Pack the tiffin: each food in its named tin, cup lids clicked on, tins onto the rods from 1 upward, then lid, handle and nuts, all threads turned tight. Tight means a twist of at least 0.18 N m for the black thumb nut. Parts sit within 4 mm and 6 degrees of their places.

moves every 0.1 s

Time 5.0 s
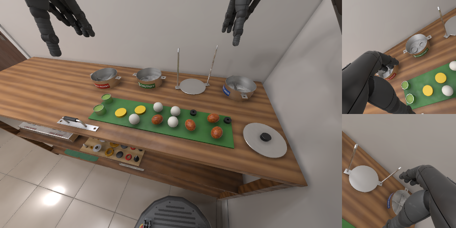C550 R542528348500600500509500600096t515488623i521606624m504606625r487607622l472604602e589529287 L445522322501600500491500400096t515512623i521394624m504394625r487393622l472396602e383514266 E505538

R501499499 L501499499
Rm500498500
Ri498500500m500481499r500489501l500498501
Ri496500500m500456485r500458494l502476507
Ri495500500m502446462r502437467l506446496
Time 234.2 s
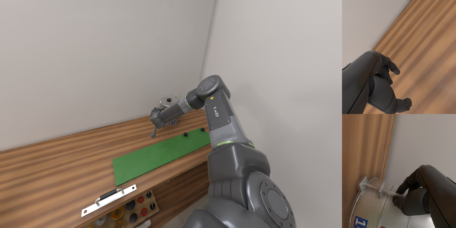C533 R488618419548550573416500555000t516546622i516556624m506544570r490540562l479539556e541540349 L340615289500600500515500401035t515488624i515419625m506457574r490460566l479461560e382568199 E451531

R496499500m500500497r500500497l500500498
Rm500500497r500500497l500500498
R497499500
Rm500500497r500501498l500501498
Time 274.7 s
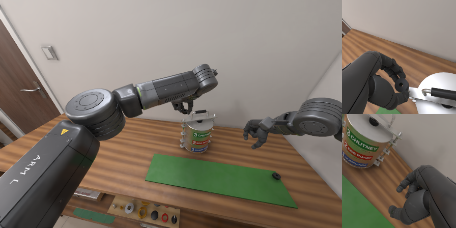C533 R580589331500600500490500600017t515525624i515571626m506543575r490540566l479539559e633542246 L516575369517597518572500431023t516473624i524436625m506435625r490458558l479459552e456539306 E499529

L499514499
hold
hold
hold
hold
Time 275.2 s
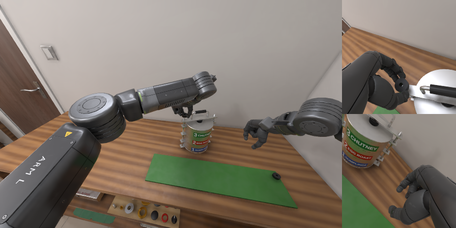C533 R580588331500600500490500600017t515525624i515571626m506543575r490540566l479539559e633542246 L516579369516597518573501431023t516473624i524436625m506435625r490458558l479459552e456541306 E499529

L498499499499500499500
L498500499
L498502499
L498504499
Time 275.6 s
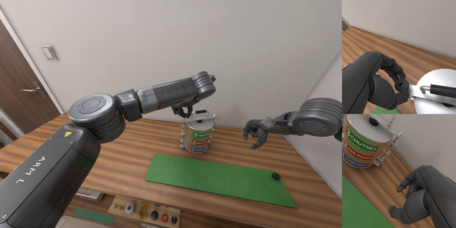C533 R580589331500600500490500600017t515525624i515571626m506543575r490540566l479539559e633542246 L516580369517597517573499431023t516473624i524436625m506435625r490458558l479459552e456542307 E499529

L499504499
L499504499
L499503499
L499503499
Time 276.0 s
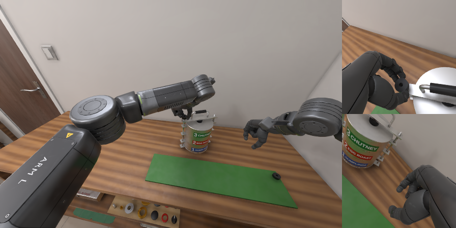C533 R580589331500600500490500600017t515525624i515571626m506543575r490540566l479539559e633542246 L516582369517597517573499431023t516473624i524436625m506435625r490458558l479459552e455543307 E499529

L499503499
hold
L499500499
hold
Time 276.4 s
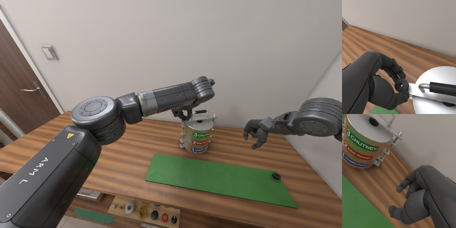C533 R580588331500600500490500600017t515525624i515571626m506543575r490540566l479539559e633542246 L516583369517597517573499431023t515473624i524436625m506435625r490458558l479459552e455544307 E499529

hold
Rt500498500i500502500
Rt500491501i501511502m500501511
Rt500478502i502522502m499511532
Rt500470499i504526499m498540546
Rt500473497i507522496m498558536
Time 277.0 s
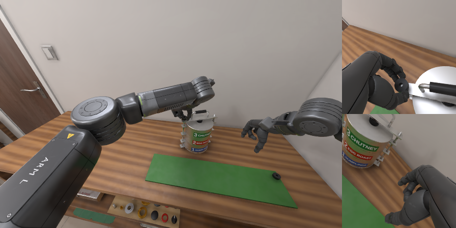C533 R580589331500600500490500600056t515504626i517594627m505556610r490540566l479539559e633542246 L516583369517597517573499431023t515473624i524436625m506435625r490458558l479459552e456544307 E499529

Rt500484497i506513497m501544516
Rm502526502
hold
Ri501500500
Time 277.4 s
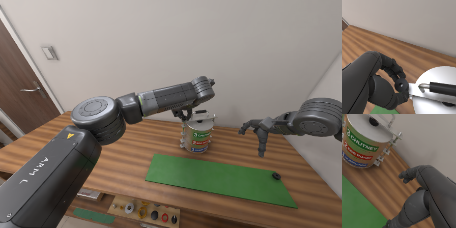C533 R580589331500600500490500600096t515488623i523606624m506605626r490540566l479539559e633542246 L516583369517597517573499431023t515473624i524436625m506435625r490458558l479459552e456544307 E499529

R504503498t500505501i501491501m500493499
R513509496500499501500t500511501i500485501m500489499
R526518493500497503500t500513501i500486501m500488500
R537526490499494506500t500513500i500488500m500488500
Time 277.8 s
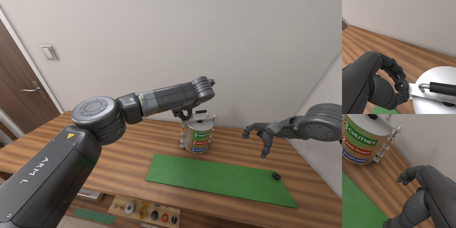C533 R586593330498600500488500599080t515498624i524592625m506595625r490540566l479539559e635549241 L516583369517597517573499431023t515473624i524436625m506435625r490458558l479459552e456544307 E499529

R545531488499492508500t500512500i500488500m500487500
R548534487498491509500t500513500i500489500m500488500
R549535487498491509500t500512500i500495500m500489500
R549535488498491508500t500504500i500495500m500495500 L498499499t501492498i499504499m500503499
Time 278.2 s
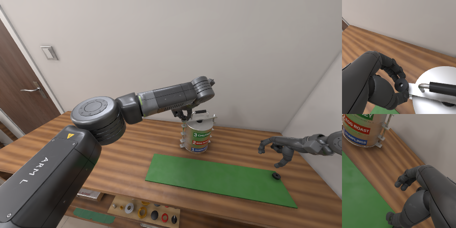C533 R606608325484599496476500597050t515514624i524579626m506579625r490540566l479539559e636567228 L516583369517597517573499431023t515473624i524436625m506435625r490458558l479459552e455544307 E499529

R545532489498492506500t500503500i500496500m500496500e499509492 Lt501491498m500504499
R536527491499495504500t500499500i500499500m501500500 Lt501494499m500503499
R523523494499497502500t500510499i500496499m500495499r500500499
R510520497t500501500i500499500m500499500r500500501 Lm500502499
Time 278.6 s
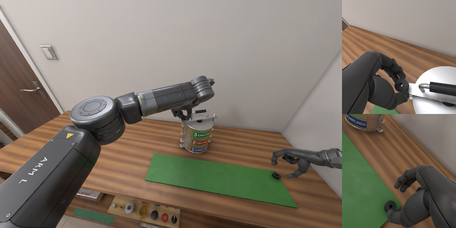C533 R621621321477597493469500595043t515517624i524575625m506576625r490540566l479539559e635570225 L515583369517597517573499431023t516473624i524436625m506435625r490458558l479459552e455544307 E499529

R502513499500499500500t500506500i500496500m500497500r499500500 Lr500500501l500500501
R499506499t500498500i500501500m500501500r500500501
Ri500501500m500501500
hold
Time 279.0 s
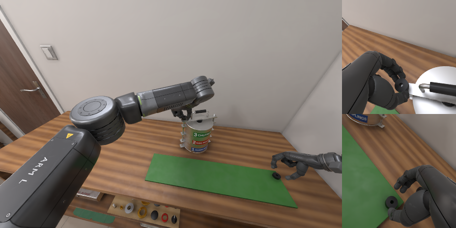C533 R622625321477597492468500595041t515519624i524575625m506575625r490540566l479539559e635569226 L516583369517597517573499431023t516473625i524436625m506435625r490458559l478459553e455544307 E499529

hold
hold
hold
R498498499
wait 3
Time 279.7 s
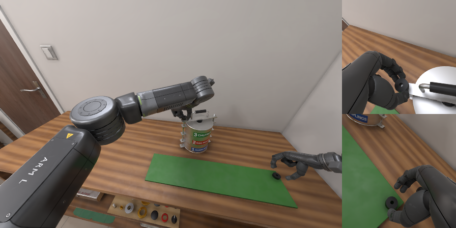C533 R622624321477597492468500595041t515519624i524575625m506575625r490540566l479539559e635569226 L516583369517597517573499431023t516473625i524436625m506435625r490458559l478459553e455544307 E499529

R499507499
R498516499
R499518499
R499514499
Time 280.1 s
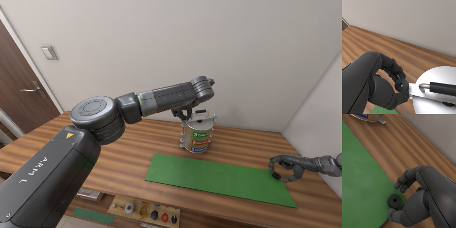C533 R622630321477597492468500595041t515519624i524575625m506575625r490540566l479539559e635568227 L516583369517597517573499431023t516473625i524436625m506435625r490458559l478459553e455544307 E499529

R499507498
hold
R499499499
hold
